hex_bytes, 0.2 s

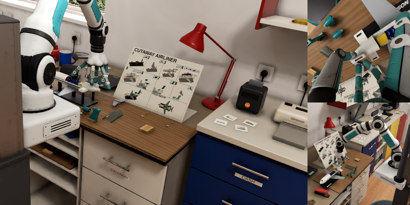R -213 524 1420, 0 100 0, 52 0 85, 25, tips 0 -21 146, 111 -36 131, 12 17 146, -12 17 147, -111 -36 131. Base. Camera 661, 5 39 92, 99 -13 0

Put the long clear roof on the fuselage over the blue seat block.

7BF7EF7607EA8117ABD6E800800800800800800800800800800800800800800800800800800
